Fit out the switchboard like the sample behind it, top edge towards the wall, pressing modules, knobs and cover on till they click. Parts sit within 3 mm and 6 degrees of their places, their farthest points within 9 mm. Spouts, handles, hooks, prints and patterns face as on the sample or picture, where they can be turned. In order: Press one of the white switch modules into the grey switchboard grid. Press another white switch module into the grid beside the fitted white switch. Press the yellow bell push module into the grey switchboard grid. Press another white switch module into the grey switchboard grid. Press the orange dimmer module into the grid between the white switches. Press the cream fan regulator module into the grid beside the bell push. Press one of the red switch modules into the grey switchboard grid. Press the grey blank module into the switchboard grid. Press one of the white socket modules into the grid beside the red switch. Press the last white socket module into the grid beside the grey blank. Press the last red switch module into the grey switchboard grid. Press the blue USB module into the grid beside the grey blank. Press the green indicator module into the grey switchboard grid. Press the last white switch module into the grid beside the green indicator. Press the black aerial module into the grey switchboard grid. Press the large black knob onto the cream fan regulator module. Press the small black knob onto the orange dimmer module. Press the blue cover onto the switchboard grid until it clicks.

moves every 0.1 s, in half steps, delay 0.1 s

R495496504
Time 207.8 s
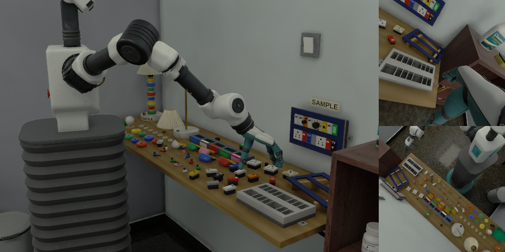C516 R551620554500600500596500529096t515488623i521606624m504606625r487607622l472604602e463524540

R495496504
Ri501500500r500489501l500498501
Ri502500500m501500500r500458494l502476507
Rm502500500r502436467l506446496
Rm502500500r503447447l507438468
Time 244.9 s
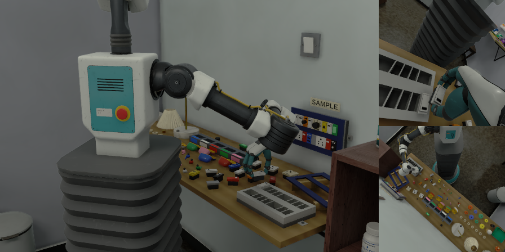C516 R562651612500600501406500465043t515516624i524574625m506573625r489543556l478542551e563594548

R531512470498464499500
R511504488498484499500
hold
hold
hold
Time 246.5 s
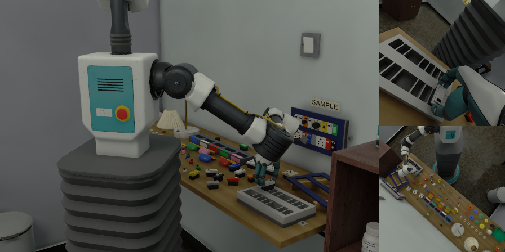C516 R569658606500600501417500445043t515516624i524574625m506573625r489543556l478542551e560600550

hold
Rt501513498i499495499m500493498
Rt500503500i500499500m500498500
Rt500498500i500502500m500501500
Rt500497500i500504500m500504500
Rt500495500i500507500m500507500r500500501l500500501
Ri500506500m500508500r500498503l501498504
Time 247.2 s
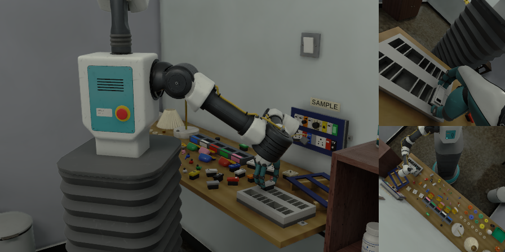C516 R569658606500600501417500445047t515513625i524576625m506575625r489543556l478542551e559601550

Rt500499500m500505500r500499503l500499503
Rr500498506l501498505
R498490501l500500503
R498470501r500500504l500500503
R491458497r500500502l500500502
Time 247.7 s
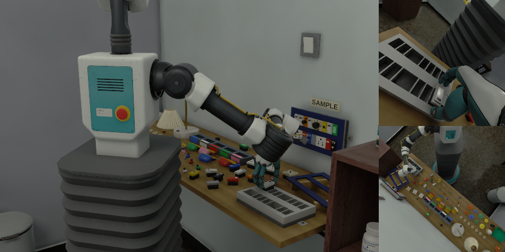C516 R569657606500600501417500445056t515511625i524582625m506582625r490541562l478540556e560600550

R471470486r500500502
R456488478l501500501
R458496479r500500502l501500501
R471498486
R484504494r500499501
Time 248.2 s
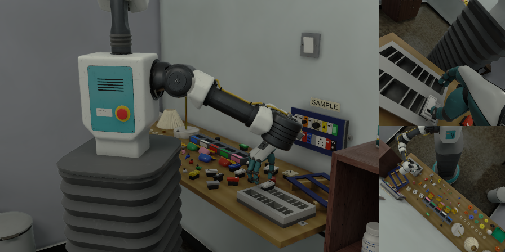C516 R563652603500600501417501445056t515511624i524582625m506582625r490541565l478540558e565589544

R494510500l500499501
R499518502
R499524502
R498526501
R498528499t500501500l501500500
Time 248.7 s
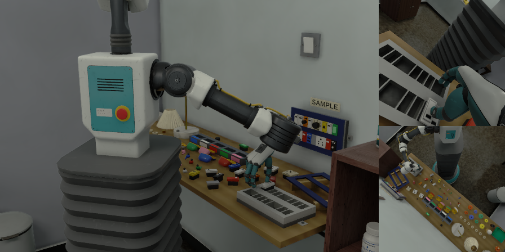C516 R561656602500600501417500445056t515510624i524582625m506582625r490540566l478539560e563592543

R498530501t499502500
R498530499498500501500
R499526498t499503500
R499524498
hold
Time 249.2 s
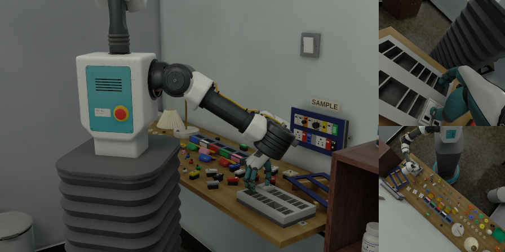C516 R561659602503600502417504444057t516510624i524582625m506582625r490540566l479539560e560597544

Rt498504501
Rt498505501i500498500m500498500
R497510497t499506501i500495500m500495500
R497494497t499505501
R498482499i500495500m500495500
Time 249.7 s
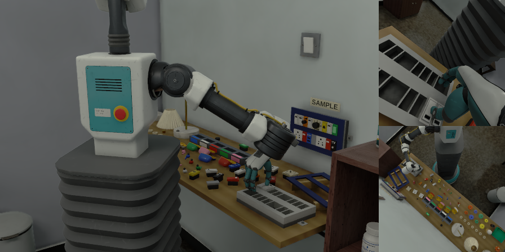C516 R561659602504600502417505444054t516511624i524580625m506580625r490540566l479539560e561596543

R496474501t500505500i500495500m500495500
R479466508497506503500t500504500
R460462518498512501500t500504500m500497500
R447470526500518500500t500501500i499500500m501500500
R446482529501518502500t500508499i499496499m500496499r500501499l500500499
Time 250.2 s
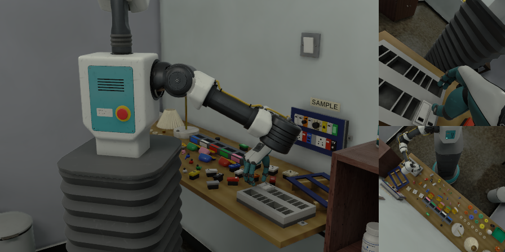C516 R558654604501600500415501448040t515518624i524573625m506573625r490540566l479539560e564592544

R463492522501514502500t500501500i500499500m500499500r500501500l500501500
R482496510t500509498i500496499m500496499r500500499l500500499
R494498502t500498501i501502501m500502501r500500501l500500501
R498498501
Rt500496501m500502501
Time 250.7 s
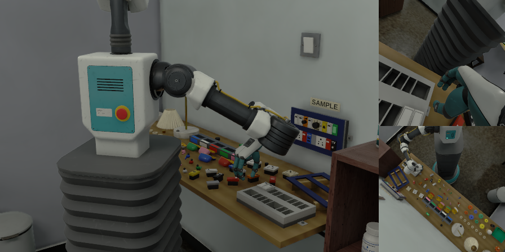C516 R550652608500600500410500456031t515525623i523570625m506571625r490540566l478539559e563593544

Ri500501500 B501501499
B503505493
B508513484
B514521473
B520529463
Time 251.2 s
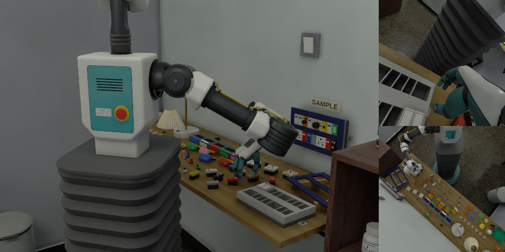C516 R550652607500600501409500458037t515521624i524573625m506573625r490540567l478539560e560594544

B526535454
B530541446
B534546440
B537550434
B539553430
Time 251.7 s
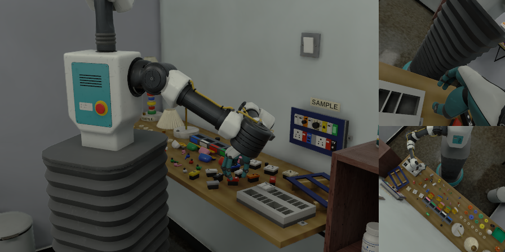C516 R539651607500600500403500475037t515521624i524573625m506573625r490540567l478539560e539594543

B541555426
B542556426
B543556425
B541554428
B538551431
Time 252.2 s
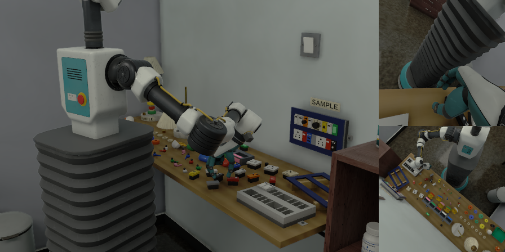C516 R525651611501600500400501502037t515521624i524573625m506573625r490540567l478539560e508594549

B536548436
B532544442
B528538449
B523532457
B518526466
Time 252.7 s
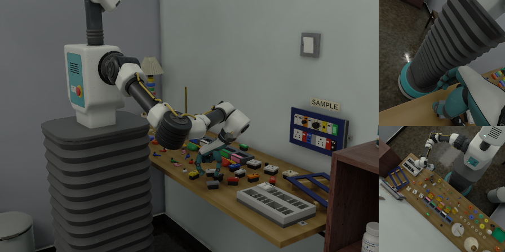C516 R515652617500600500403500525037t515521624i524573625m506573625r490540567l478539560e483593560

B512518477
B507510487
hold
hold
hold
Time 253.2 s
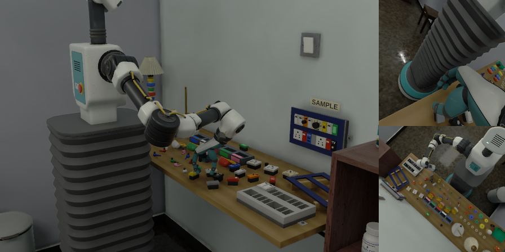C516 R512652619500600500405500532037t515521624i524573625m506573625r490540567l478539560e476593565

hold
hold
hold
hold
hold
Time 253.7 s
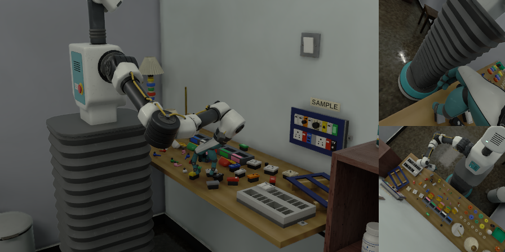C516 R511652619500600500405500532037t515521624i524573625m506573625r490540567l478539560e476594565

hold
R494498521500506500500
R488498543500512500500
R481496570500518500500
R478496588500522500500
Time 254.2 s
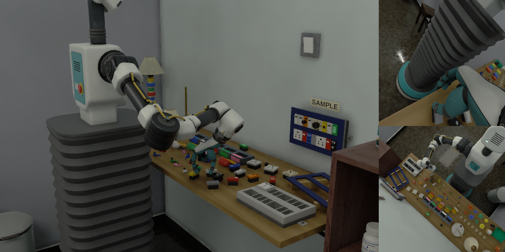C516 R510652622500600500407500536037t515521624i524573625m506573625r490540567l478539560e475597567

R475498597500526500500
R475500597500526500500
R475502591500526500500
R477510584500524500500
R482526566500518500500
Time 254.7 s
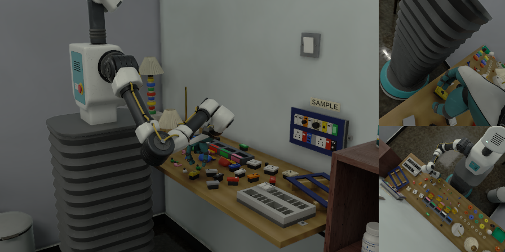C516 R505652645500600500416500555037t515521624i524573625m506573625r490540567l478539560e469617584

R487538548500512500500
R493532527
R497518511
hold
hold
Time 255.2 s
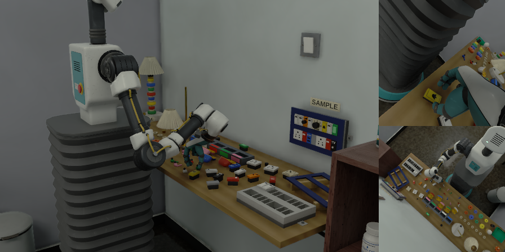C516 R502659656500600500422500563037t515521624i524573625m506573625r490540567l478539560e461629599

hold
hold
R496512501
R496528501
R496534501500502500500
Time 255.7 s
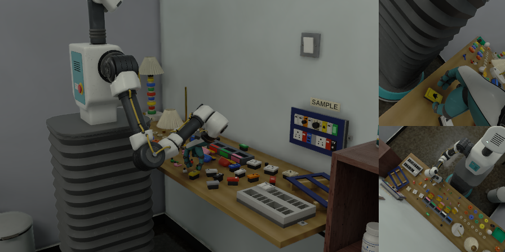C516 R502661655500600500422500562037t515521624i524573625m506573625r490540567l478539560e461629599

R499526502
R499518502
R499512502
R499506502
hold
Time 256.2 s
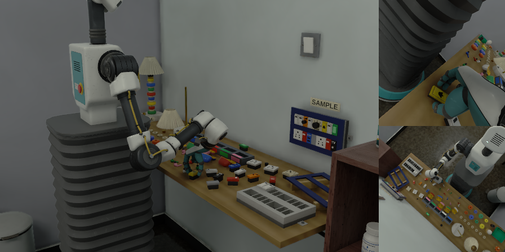C516 R502667655500600500422500563037t515521624i524573625m506573625r490540567l478539560e457631602

hold
R498498501
hold
Rt500506500i500495500m500495500
hold
Ri500495500m500495500
Rt500505500i500495500m500494500
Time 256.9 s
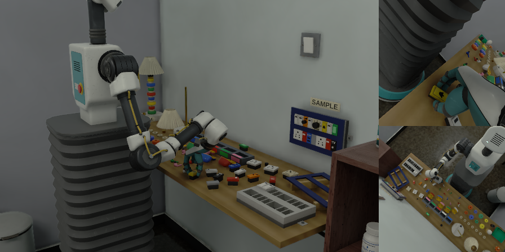C516 R502667655500600500422500563028t515526624i524569625m506568626r490540567l478539560e457631602

Rt500504500i500495500m500495500
Rt500504500i500495500m500494500
Rt500499500m500499500
Rt500506498m500497498r500500499l501500499
Rt501512496i499496498m500495497r500500497l501500497
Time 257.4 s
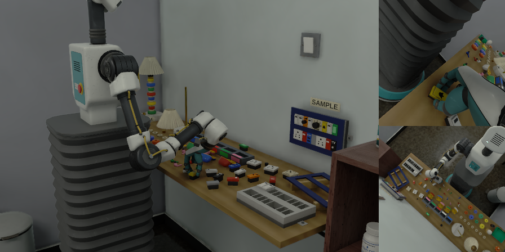C516 R501667655500600500422500563022t515527625i524564626m506564626r490540567l478539560e457631602

Rt501517495i499494498m500493497
R501488502t501515496r500500497
R499470502i499493498r500500497l501500497
R499448502
R499432502r500500497
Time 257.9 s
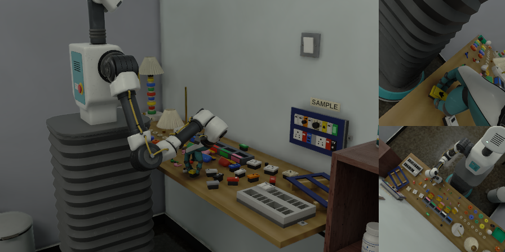C516 R502664655500600500422500563019t515530624i524564625m507564625r490540562l479539556e458631601

R508432498500506500500r500500497l500500498
R521444492500516500500
R537464485500532500500r500501497l500500498
R553480476500546500500
R564492471500556500500
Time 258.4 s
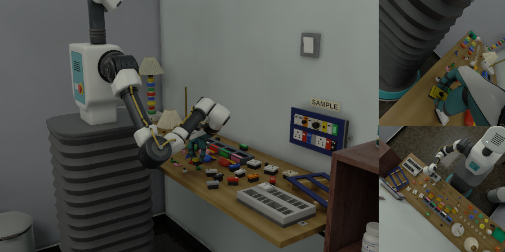C516 R507651653500600500433500574019t515530624i524564625m507564625r490540558l479539553e467622589

R566496468500558500500r500501498l500501499
R566498468500558500500
R563498467500558500500
R561498467500558500500t502514496m499493497r499501499l500501499
R561498467499558498500
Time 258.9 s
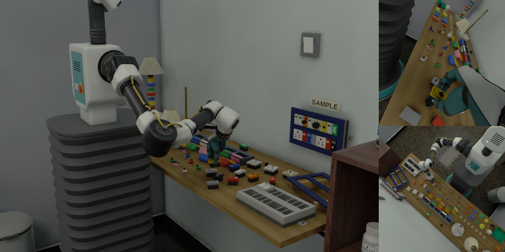C516 R523650644499600500477500597019t515529624i524564625m507564625r490541556l478540552e473603570

R561498465501558498500
R559498466501558498500
R556498465499558498500
R556498465500560500500
R554498463500558500500
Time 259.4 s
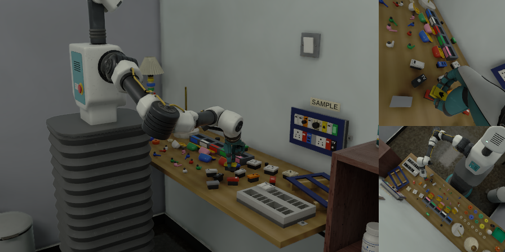C516 R539650635500600500528500596019t516529624i524564625m506563625r490542556l478541551e475585560

R554498463499558498500
R551498462499558498500
R551498460500560500500
R550498458500558500500
R548498459500560500500
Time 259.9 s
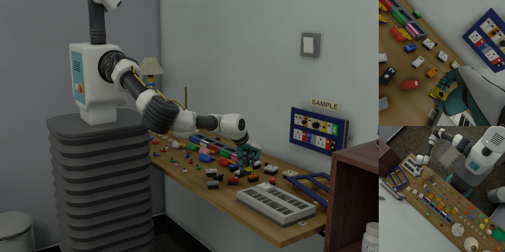C516 R552650624499600501572500570019t516529624i524564625m506563625r490542556l478541551e475580558

R546498459499558498500
R546498459498560499500
R546498457498560501500
R543498456500560500500
R541498456500558500500
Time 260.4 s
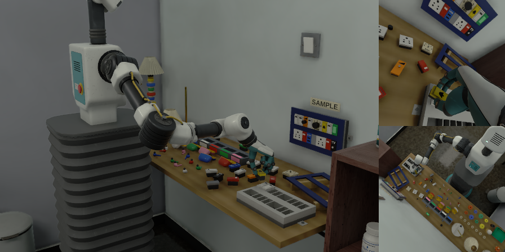C516 R565650613499600501597500525019t516529624i524564625m506563625r490542556l478541551e472594563

R541498455498558501500
R541496455498558501500
R538496453498558499500
R538498453498558499500
R536498452500558500500
